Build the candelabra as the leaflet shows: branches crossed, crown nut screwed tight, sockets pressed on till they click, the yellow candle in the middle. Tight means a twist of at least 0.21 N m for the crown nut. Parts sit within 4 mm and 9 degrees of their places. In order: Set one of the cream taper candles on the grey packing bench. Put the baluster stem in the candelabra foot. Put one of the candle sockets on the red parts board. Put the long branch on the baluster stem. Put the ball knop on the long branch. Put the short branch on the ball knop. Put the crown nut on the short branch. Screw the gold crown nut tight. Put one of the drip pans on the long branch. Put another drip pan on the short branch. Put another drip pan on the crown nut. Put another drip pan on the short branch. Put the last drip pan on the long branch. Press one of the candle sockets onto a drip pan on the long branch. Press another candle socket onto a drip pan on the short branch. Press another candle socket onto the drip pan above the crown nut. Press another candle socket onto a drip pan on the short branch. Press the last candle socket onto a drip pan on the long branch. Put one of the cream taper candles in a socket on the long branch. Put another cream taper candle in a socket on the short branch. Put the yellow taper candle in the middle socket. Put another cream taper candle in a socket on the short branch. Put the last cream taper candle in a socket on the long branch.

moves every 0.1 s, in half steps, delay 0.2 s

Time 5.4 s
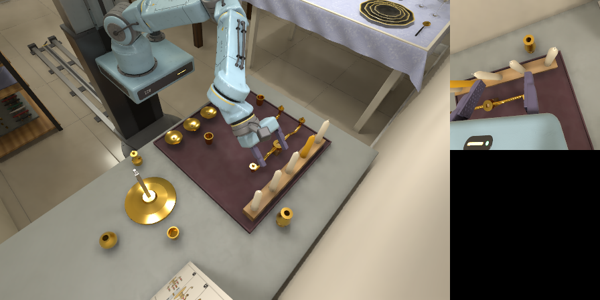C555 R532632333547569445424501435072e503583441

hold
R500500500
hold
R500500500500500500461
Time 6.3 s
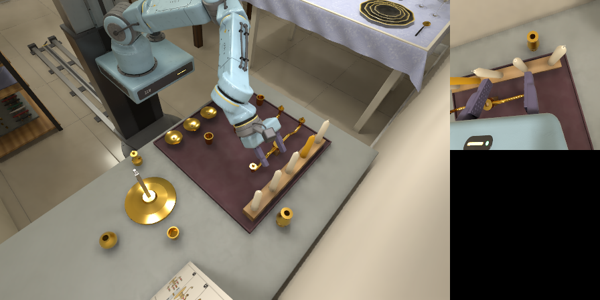C555 R534637332547569446425500434045e504587440

R519538479
R516528480
R515522484501500498489
R512512492
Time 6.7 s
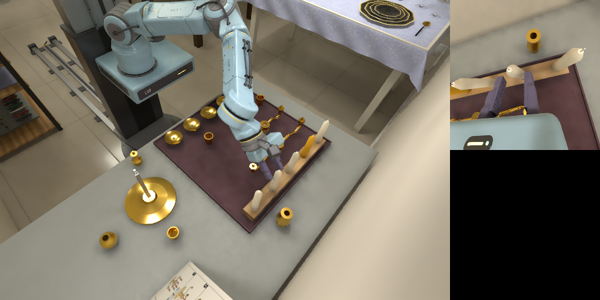C555 R538646328547569446425499434033e504594434

R508506501500500500467
R507502505
hold
hold
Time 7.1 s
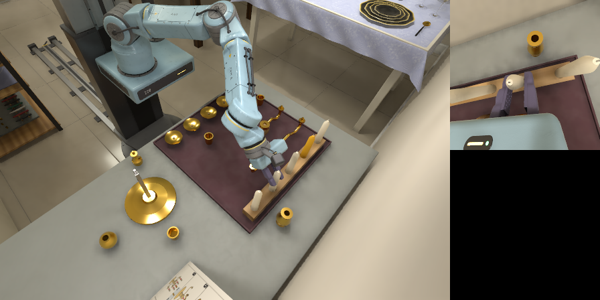C555 R540648327548569446425500434018e504596433

R500486500
R500468500
R500446500e495476507
R499436502
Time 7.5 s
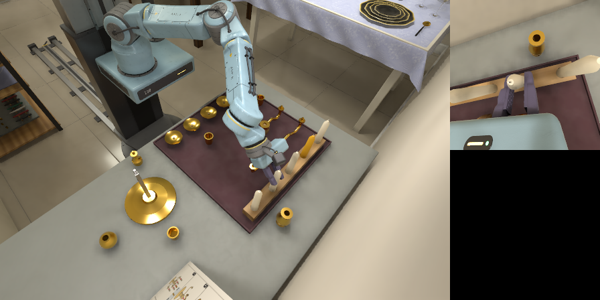C555 R540646327547569446425500434017e504594434

R490448505
R479470509500502500500
R468488511500504500500
R458496510500504500500
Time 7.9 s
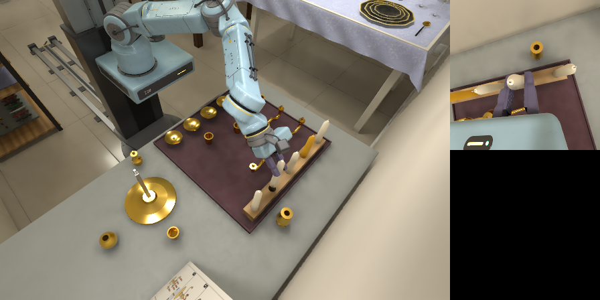C555 R539635328547569446425500434017e503588436

R436498493500508500500
R421500477500514500500
R427500468500516500500e491500478
R448500468502512501500
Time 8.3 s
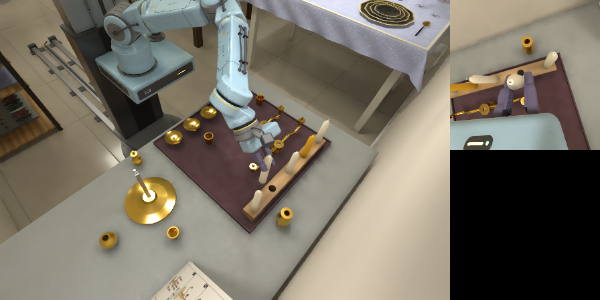C555 R527634328545569443421500438017e501584436

R465502468501510503500
R472502468500510500500
R467510451498512499500
R461520428500516500500
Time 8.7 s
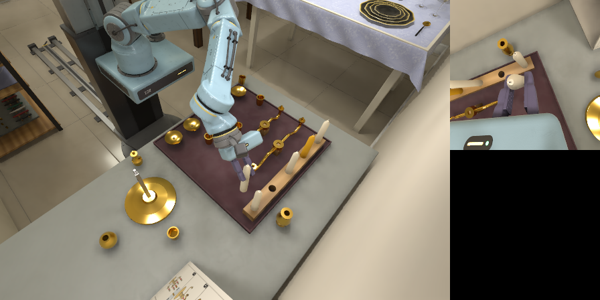C555 R516634321539570440416500446017e499585431

R471530414500514500500
R484534417500508500500
R495530438498504499500
R502522462498502499500
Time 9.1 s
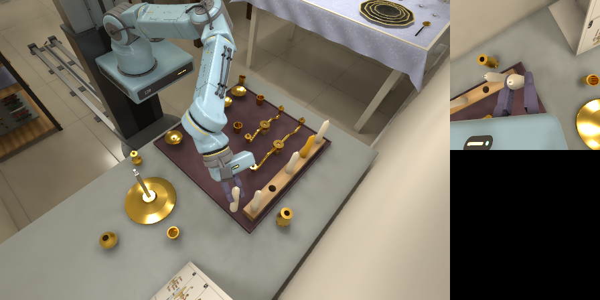C555 R509639305533570436411500455017e493593416

R506510483
R502502494
hold
hold
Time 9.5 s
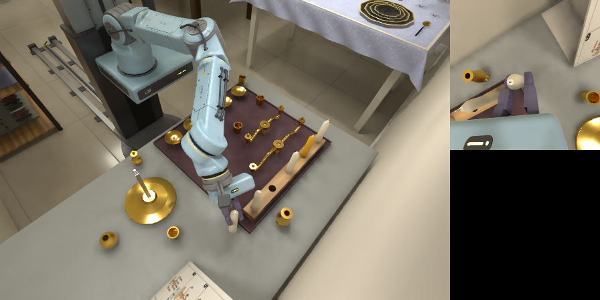C555 R509643297532569435410500456017e491598411

hold
hold
R500500500
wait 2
R486506492
R471512485e490510486
R462514481e488512481
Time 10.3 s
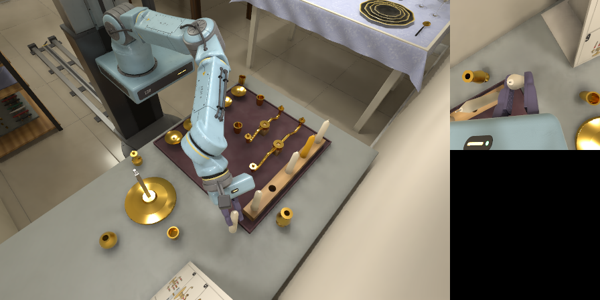C555 R509643297532569435410500456017e490598411

R462514481
R473514486
R486514492
R496514499
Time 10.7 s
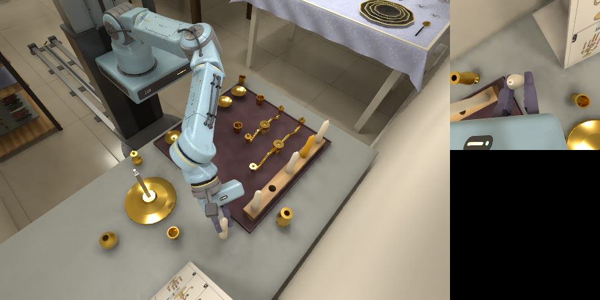C555 R501646293532569435410500456017e488600407

R497516501
R500516500
R500512500
R500508500
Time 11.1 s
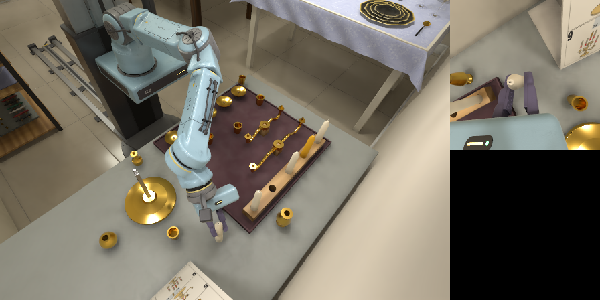C555 R500649293532569435410500456017e487602406

hold
hold
R500506500501500503514
R500506500501500503513
R500504500
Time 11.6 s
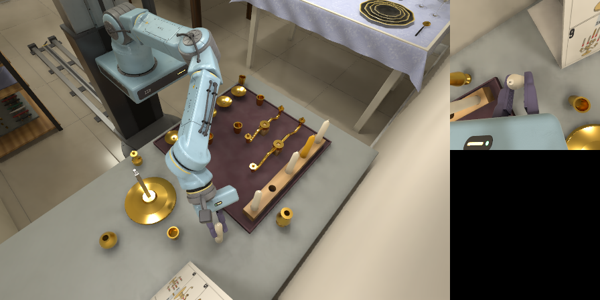C555 R500650293532569435410500456017e488602406

hold
R496492505
R489482513
R482464525500500500517
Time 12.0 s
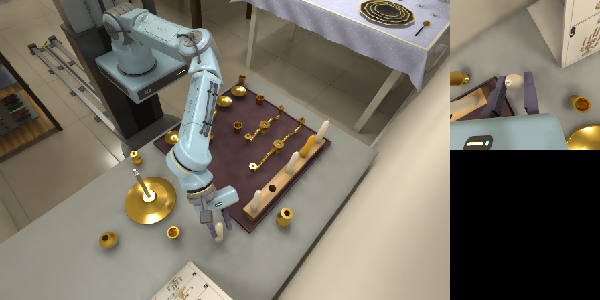C555 R500651293531570435410499456030e488602407

R478444535
R484440532
R491452518
R500458506
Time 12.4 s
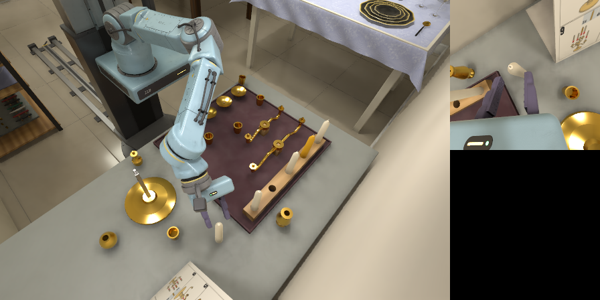C555 R496641299531569435410499456047e490592413

R503452503
R511438504e498476512
R525420507
R546416515496502499500
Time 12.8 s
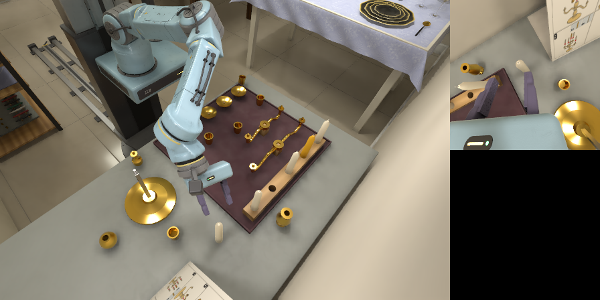C555 R496631301531570435410499456047e489586415

R567428521491506495500
R577450523491508496500
R569474522491508496500
R555488519493506497500
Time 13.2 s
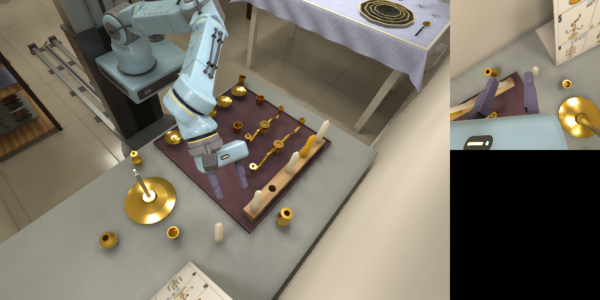C555 R508614304531566432409500458047e492581422

R540498513494504498500
R541504511494504498500
R559516518491506496500
R570538524491508496500e537554533
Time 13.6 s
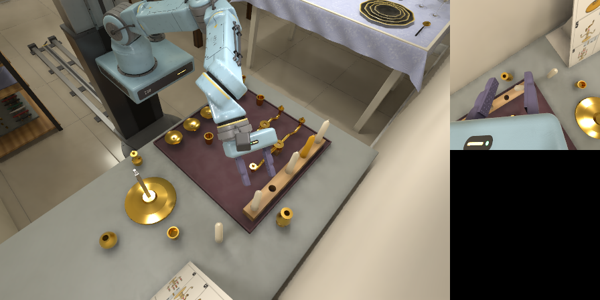C555 R519612308529562427407499463047e497584427

R566562523491508496500e537566527
R556584517e529570520
R542598514496502499500e522568515
R524602509e517564506
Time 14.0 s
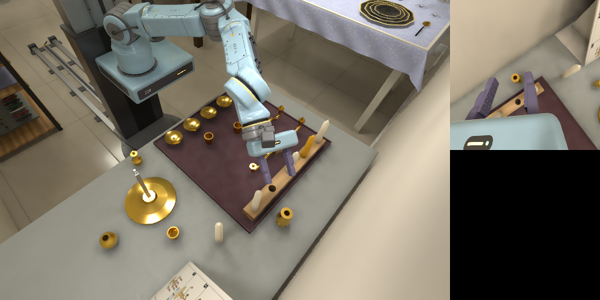C555 R533622312526557422405500468047e504598432

R513598505e510560502
R507586503e506552500
R504558501e503534497
R499534502e501518503
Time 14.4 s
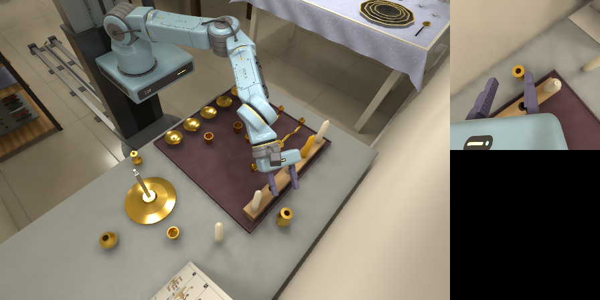C555 R538644314526556421405500468047e507611434

Re501506498
R500502500
hold
R500500500
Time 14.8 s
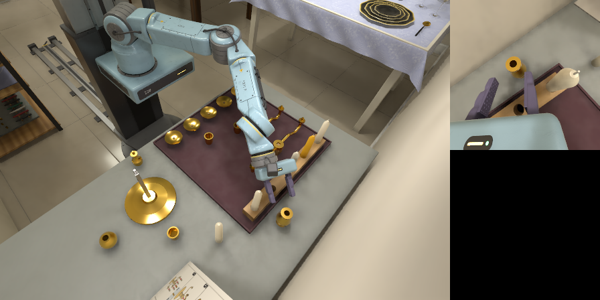C555 R538650314526556421405500468047e507613433

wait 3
R507508488
R512516475
R512522468
R511520470
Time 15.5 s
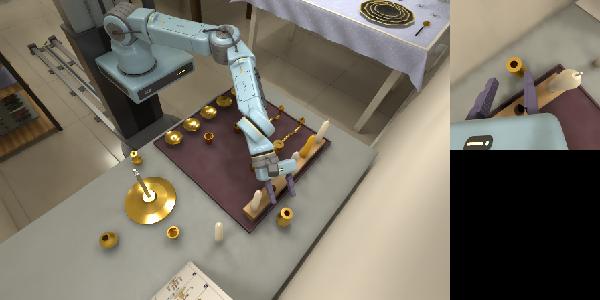C555 R539651312526556421405500468047e505615430

R510520474
R508516479501500498489
R508508490
R509502499500498500460
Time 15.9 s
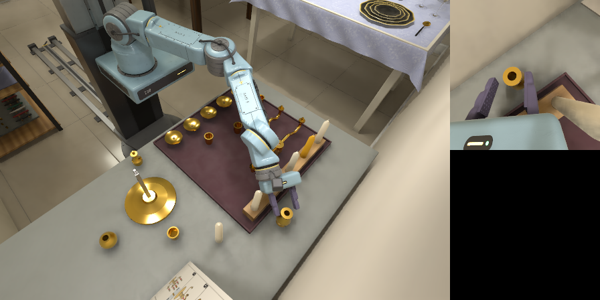C555 R542656306526556421405500468047e501620422

R506500500500500500464
R503500499
R502500501
hold
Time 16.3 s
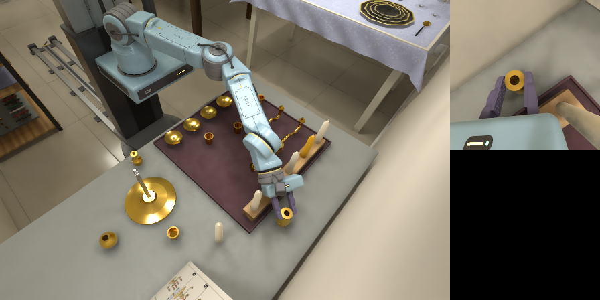C555 R543656305526556422405500468031e501621421

hold
hold
R500482500
R499458504
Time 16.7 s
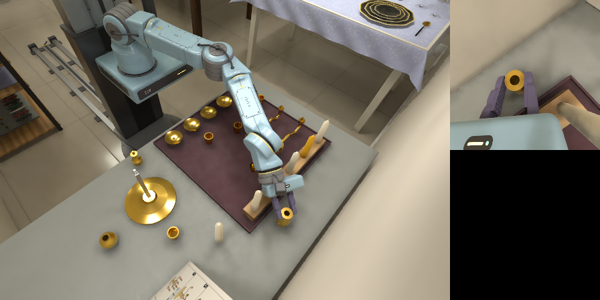C555 R543656305526556421405500469031e501621422

R492430510
R487414517
R485404522
R481400523e509438533
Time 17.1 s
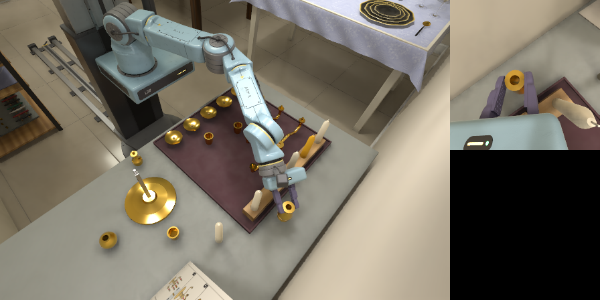C555 R542643307526556422405500468031e502611425

R474402524
R463408524
R451414527
R441420527
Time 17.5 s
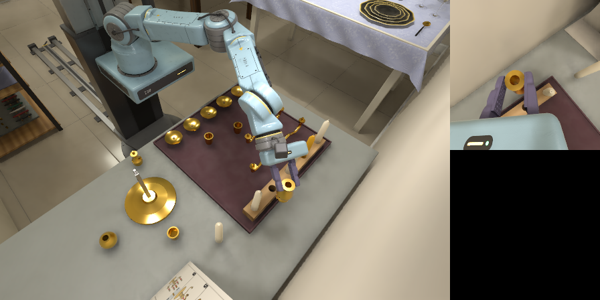C555 R536622313526556422405500468031e504596432

R429432529
R419446527500502500500e494446538
R411460526500504500500e494456534
R405472524500506500500e489454528
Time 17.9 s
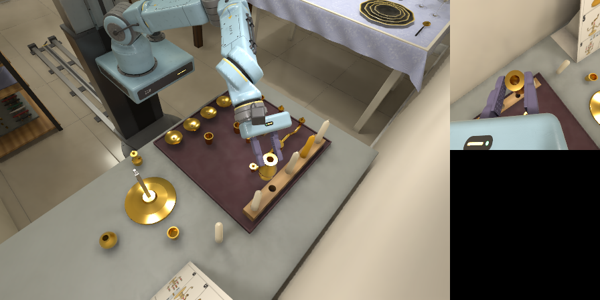C555 R521607319526556422405500468031e503582441

R399482524e487456523
R400492522499504502500e485462516
R398498521e483466511
R400498522500504500500e484470503
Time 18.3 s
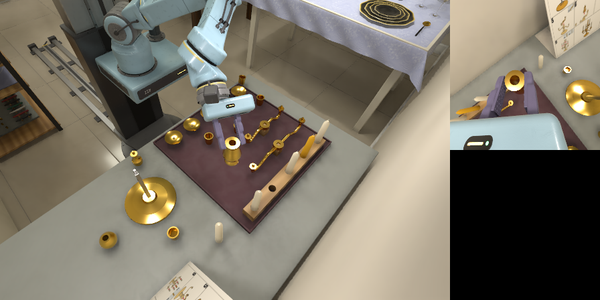C555 R499603325524556421404500471031e500572446

R397500519e484472498
R397502519500504500500
R397504512500504500500
R401506507500504500500
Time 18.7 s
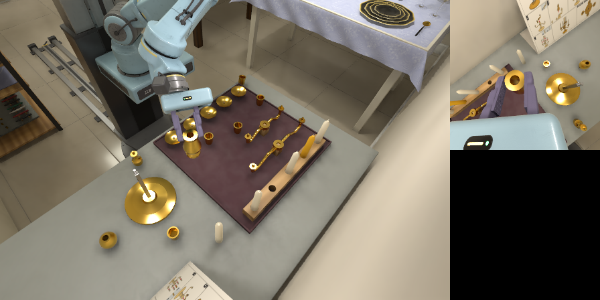C555 R477603329522556420404500474031e496566446

R413512493500504500500
R435518480e482504452
R466520472
R491516473
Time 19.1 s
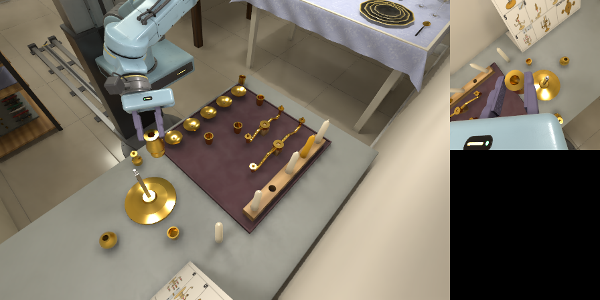C555 R458606328520556419403500476031e491563438

R502508484
hold
hold
hold
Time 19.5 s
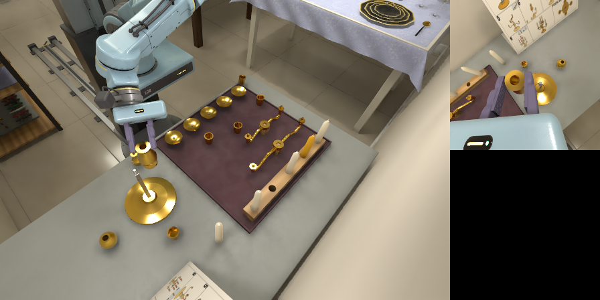C555 R457608325520556419403500476031e490565434

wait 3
R482500496
R463502490
R453506489
R460510491
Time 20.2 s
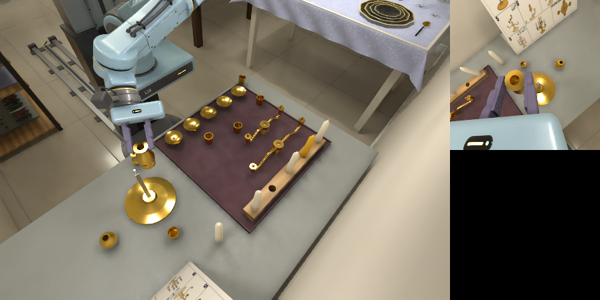C555 R453608324520556419403500476031e488564431

R474516495
R488522498
R498524499
R500524500
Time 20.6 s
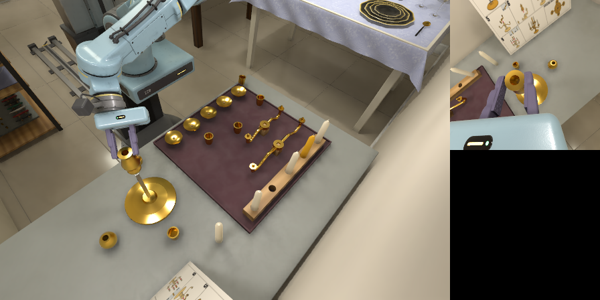C555 R447612322520556419403500476031e486565426

R500524500e511522493
R500528500e512524492
R500540500
R499552502
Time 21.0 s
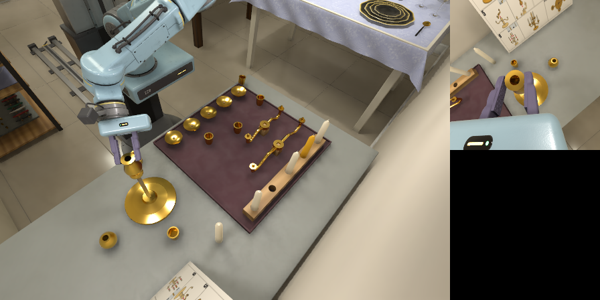C555 R447618322520556419403500476031e487569424

R499564502
R500572500
R500574500
R499572502
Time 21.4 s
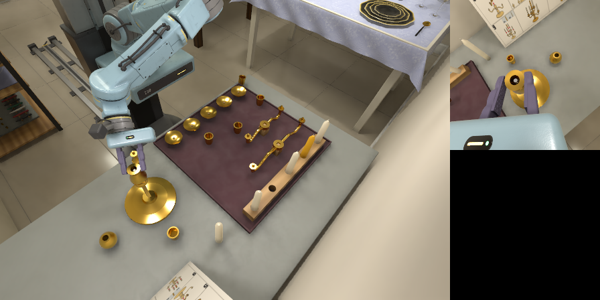C555 R447632322520556419403500476031e489577420

R499566502e513552483
R500556500
R500538500
R499522502500500500500
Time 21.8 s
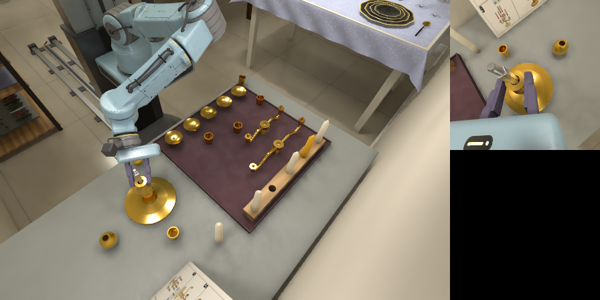C555 R447646322520556419403500476031e491588416

R499510502
hold
hold
R500502500500500500514
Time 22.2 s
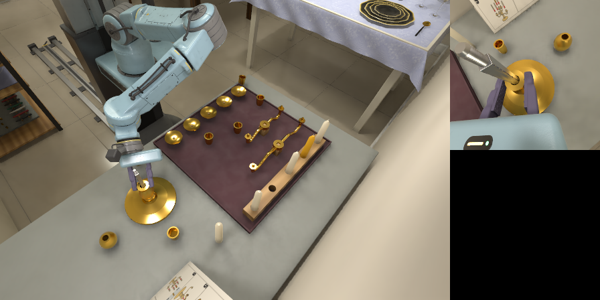C555 R447649322520556419403500476031e492590416

R500502500500500500513
hold
hold
hold
hold
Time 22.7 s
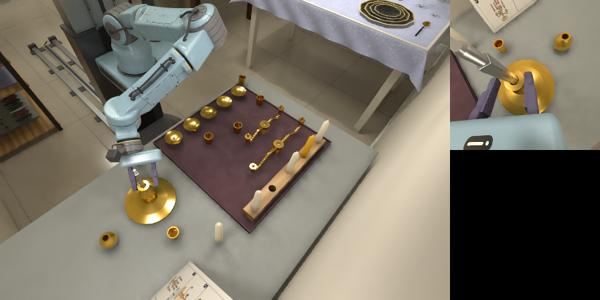C555 R447650322520556419403500476044e492590416

R497494507
R491486518
R485470533500500500503
R483452549500500500503
R489446547502502501496
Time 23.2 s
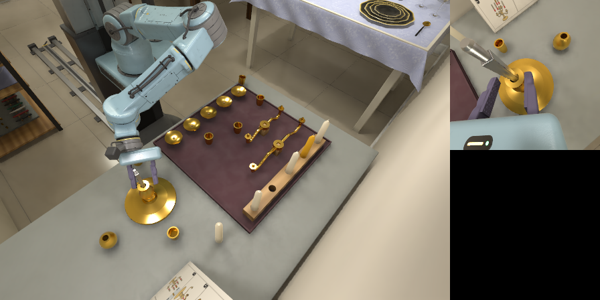C555 R446647325520556419403499476044e492586417

R495456530
R499462515504502501500
R500454511504504500500
R503440510504506500500e497460535
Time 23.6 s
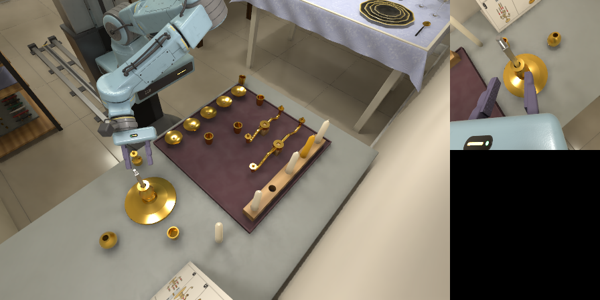C555 R444637333519557420403499477042e492576424

R509422510506506500500e498452546
R513424505506506500500
R511446498506508500500
R512466490509510499500
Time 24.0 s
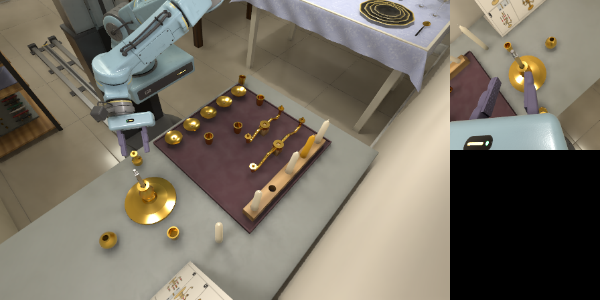C555 R445622336516560421402500481042e491566433

R518474486515514499500
R520480480516518502500
R524486475515518501500
R522494476513514501500
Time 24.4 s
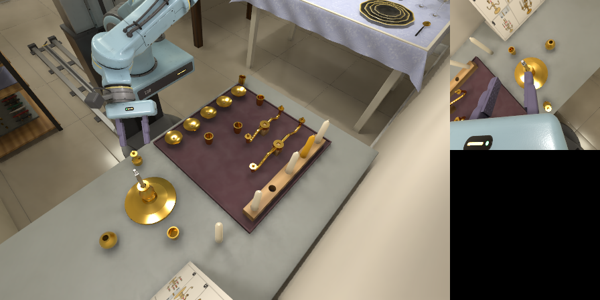C555 R448615333509567426401502490042e490563436

R517500479511512500500
R520510475513514501500
R528524466517518500500
R531536458517518500500
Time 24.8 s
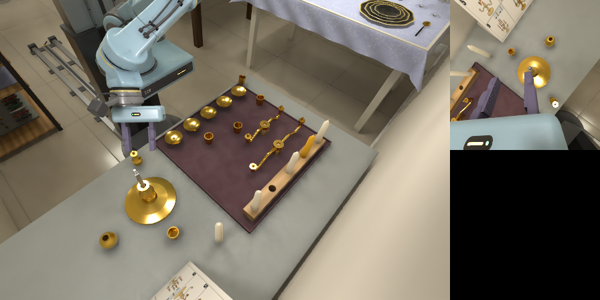C555 R453614328501574432400502501042e490565433

R526544461515516499500
R525556462511512500500e506554457
R527572457506508500500e506564455
R528590455504506500500e504570455
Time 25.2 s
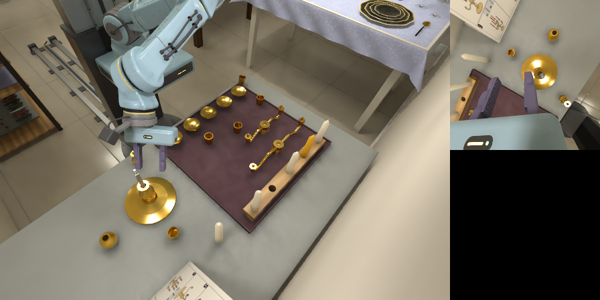C555 R459622319493581442401501514042e491576424

R523594457504504500500e500570455
R519596460504504500500e497570458
R518594464503504499500e495570462
R515580471503502499500
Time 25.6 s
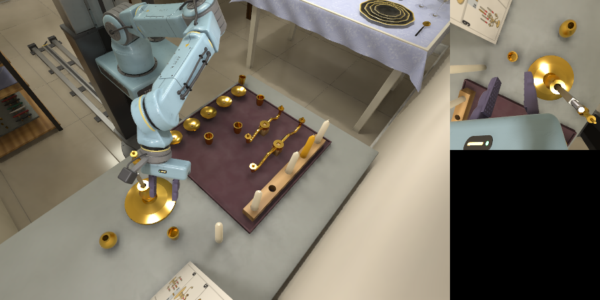C555 R464642310490584446402500519042e491591414

R510556480
R504530489500500500500
hold
R500502500
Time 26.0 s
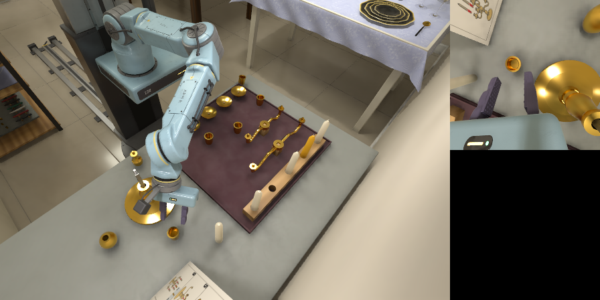C555 R467657304489585448402500520042e490601409

hold
hold
hold
hold
hold
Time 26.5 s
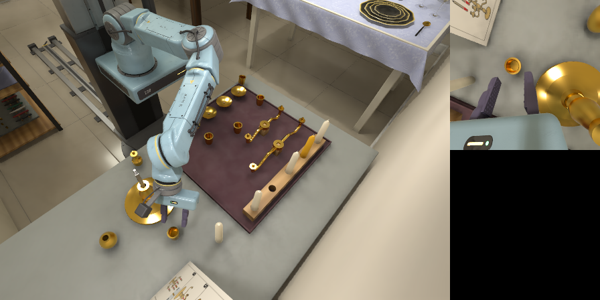C555 R467658304489585448402500520042e490601409

R501514492
R502526484
R500534478
R497532480
R496530481
